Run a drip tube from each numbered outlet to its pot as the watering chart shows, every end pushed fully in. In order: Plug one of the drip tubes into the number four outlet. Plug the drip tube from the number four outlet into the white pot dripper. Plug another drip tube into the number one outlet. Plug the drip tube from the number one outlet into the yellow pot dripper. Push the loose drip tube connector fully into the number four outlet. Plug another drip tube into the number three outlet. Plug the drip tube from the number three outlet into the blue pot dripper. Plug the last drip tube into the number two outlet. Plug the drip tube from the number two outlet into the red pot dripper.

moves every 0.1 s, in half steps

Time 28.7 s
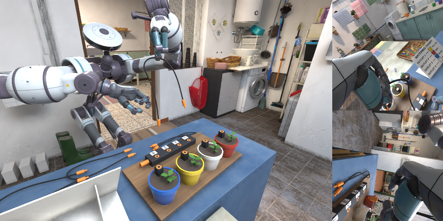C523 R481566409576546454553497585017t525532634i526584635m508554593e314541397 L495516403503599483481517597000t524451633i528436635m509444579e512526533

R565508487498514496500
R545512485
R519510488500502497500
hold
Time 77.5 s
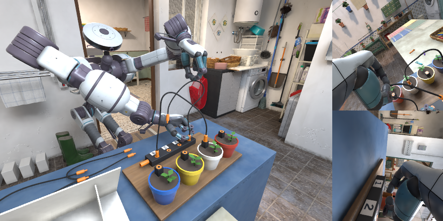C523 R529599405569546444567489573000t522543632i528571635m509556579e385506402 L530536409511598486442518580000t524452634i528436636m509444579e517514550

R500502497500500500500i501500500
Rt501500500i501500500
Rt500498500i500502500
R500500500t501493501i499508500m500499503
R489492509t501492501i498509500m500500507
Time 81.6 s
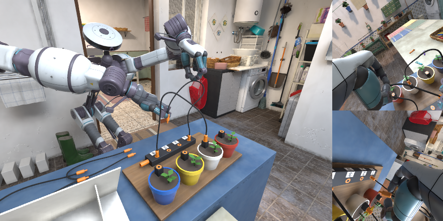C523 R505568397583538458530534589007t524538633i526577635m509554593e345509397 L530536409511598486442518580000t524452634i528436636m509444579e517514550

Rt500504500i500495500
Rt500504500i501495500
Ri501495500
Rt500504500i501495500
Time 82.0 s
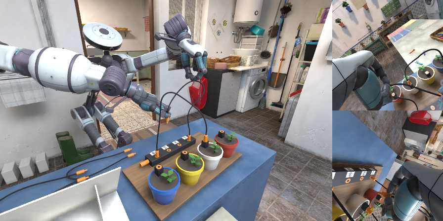C523 R505568397583538458530534589001t524542634i527572636m509554593e345509397 L530536409511598486442517580000t524452634i528436636m509444579e518514550

Rt501504497i501495497m500500499
Rt502512493i502489492m500500496
Rt503519489i504482488
Rt503519490i504482489m500500496
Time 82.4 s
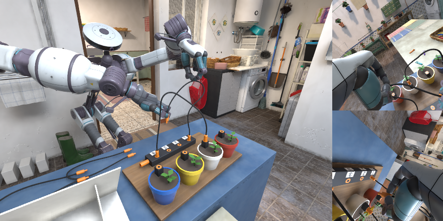C523 R505568397583538458530534589000t524544632i527569634m509554590e345510397 L530536409511598486442517580000t524452634i528436636m509444579e518514550

Rt503520490i504481489m500500496
Rm500500496
Rm500500496
Rm500500496
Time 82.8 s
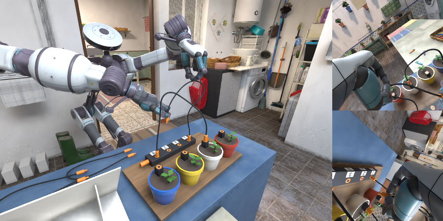C523 R505568397583538458530534589000t524544633i527569635m509555585e345510397 L530536409511598486442517580000t524452634i528436636m509444579e518514550

hold
Rt504521489m500500496
hold
Re497516494
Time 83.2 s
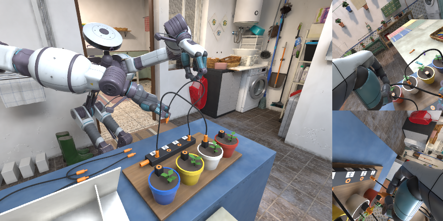C523 R505568397583538458530534589000t524544633i527569635m509555581e345510397 L530536409511598486442517580000t524452634i528436636m509444579e518514550

Rm500501499e493530490
Re494536489
R500502500e494536489
Re494538489
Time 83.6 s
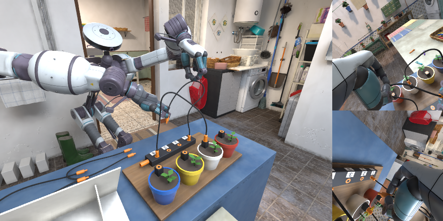C523 R505569397582538458529534589000t524544633i527569635m509555579e344516395 L530536409511598486442517580000t524452634i528436636m509444579e517514550

Re495536490
Re495538490
Re495540490
Re497536492
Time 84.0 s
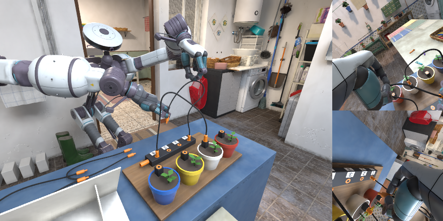C523 R505569397582538458530534589000t524544633i527569635m509556579e343523393 L530536409511598486442518580000t524452634i528436636m509444579e517514550

Re498534493
R504500490504510498500e501520496 L497500494500496500500
R511502477511522497500 L495502487500494500500
R516500468518532495500e511482503 L492502482500492500500
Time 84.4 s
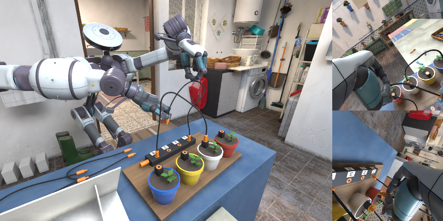C523 R505569394580539454536531588000t524544633i527569635m509556579e343527392 L530536407511598486440518578000t524452634i528436636m509444579e517514548

R515502467520538494500e514472505 L494504483500492500500
R513504471520538494500e513466507 L495502485500490500500
R512502478517536491500e511484503 L495502487500492500500
R511500480517536491500e508508497 L494502486500494500500
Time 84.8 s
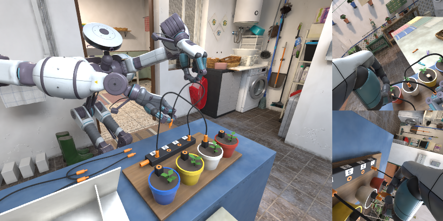C523 R508570388568543441558518579000t524544633i527569635m509556579e346522393 L528536404511599487436517575000t524452634i528436636m509444579e514513544

R512504478517538488500 L492504485500494500500
R513502474518538487500 L492506482500492500500
R516504471517540485500 L491508480499492499500
R517500467515542484500 L490508479499490499500
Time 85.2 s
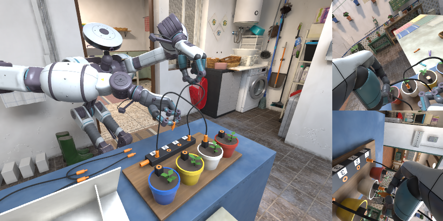C523 R510570382554546430578503563000t524544633i527569635m509556579e349529392 L527537401512598487432517572000t524452635i528436636m509444579e512513540

R519502460512540484500 L488512475500488500500
R521504451509532484500 L488514469501488499500
R524506443505520491500 L488520461501486499500
R524508437e524514498 L487522455500484500500
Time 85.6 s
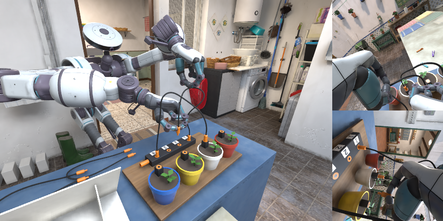C523 R514571373542548423590492544000t524544633i527569635m509556579e355535391 L525540395513598489426517565000t524452635i528436636m509444579e507513533

R524506437t503521488i504480487e520508499 L487526452500484500500e459500445
R521514440e520508499 L489526454499484499500
R517518456e516504501 L489530465499486499500
R511526471 L491538478499490499500
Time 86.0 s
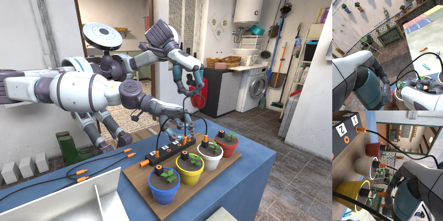C523 R518574361541548423590492543000t524544633i528569635m509556579e359536391 L522545386514599490420517557000t524452635i528436636m509444579e500514522

R505518489 L495528490
R503508497
hold
L499498501500500500500
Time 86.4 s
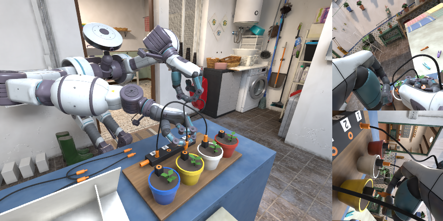C523 R519576360541548422590492543000t524544633i528569635m509556579e360537390 L522549385515598490419518555000t524452635i528436636m509444579e499516521

hold
hold
L500500500
hold
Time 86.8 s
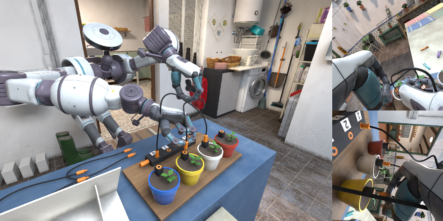C523 R518576359541548422590492543000t524544633i528569635m509556579e360537390 L522549385515598490419518555000t524452635i528436636m509444579e499516521

hold
hold
hold
hold
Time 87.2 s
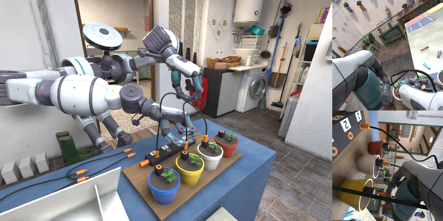C523 R518576360541547422590492543000t524544633i528569635m509556579e360537390 L522549385515598490419518555000t524452635i528436636m509444579e499516521

hold
hold
R499502501497500497500
R499506504490500496500
R499512504487502493500
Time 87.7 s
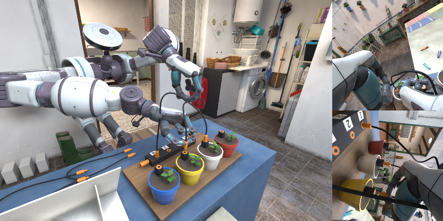C523 R518576360542544420590492543000t524544633i528569635m509556579e360539390 L522549385515598490419518555000t524452635i528436636m509444579e499516521

R500512503487502493500
R499510499491502495500
R497508500494500497500
R499508501
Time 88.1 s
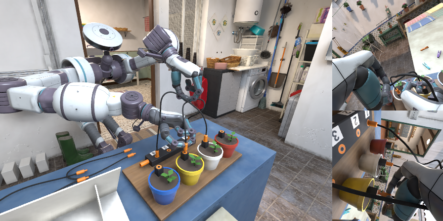C523 R518578360543538418590491543000t524544633i528569635m509556579e359544390 L522549385515598490419518555000t524452635i528436636m509444579e499516521

R500510500
R500508500
hold
R500504500
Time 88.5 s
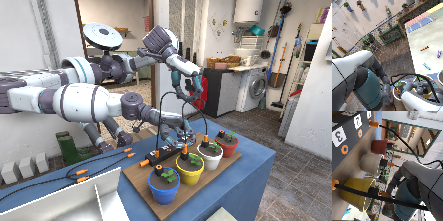C523 R518579360543538418590491543000t524544633i528569635m509556579e359545390 L522549385515598490419518555000t524452635i528436636m509444579e499516521

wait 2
R500504500
hold
R499506499
R499508499
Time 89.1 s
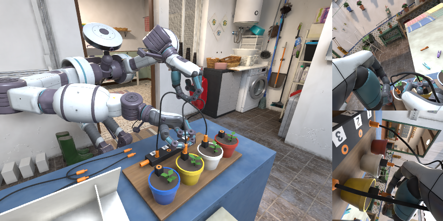C523 R518579360543538418590491543000t524544633i528569635m509556579e359545390 L522549385515598490419518555000t524452635i528436636m509444579e499516521

R499510499
R497512497
R498514496
R498514496
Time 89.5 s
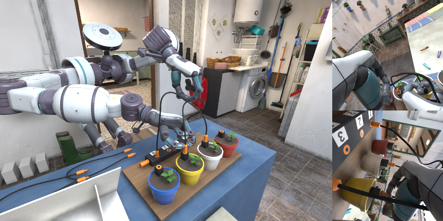C523 R518580360543538418590491543000t523545633i528569635m509556579e359545390 L522549386515598490419518555000t524452635i528436636m509444579e499516521

R498516496
R498518496
R497520494
R498522496
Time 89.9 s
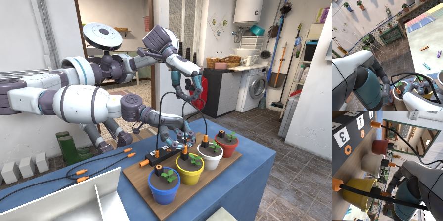C523 R518580360543537418590491543000t523545633i528569635m509556579e359546390 L522549386515598490419518555000t524452635i528436636m509444579e499516521

R498524496
R498524496
R497522494
R497522494
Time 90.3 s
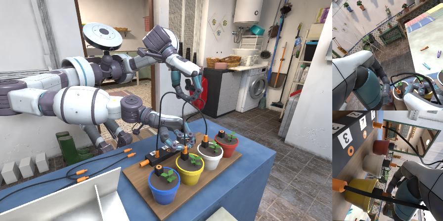C523 R518582360543538418590491543000t522545633i528569635m509556579e359546390 L522549386515598490419518555000t524452635i528436636m509444579e499516521

R500526494
R500528494
R500530494
R498532493
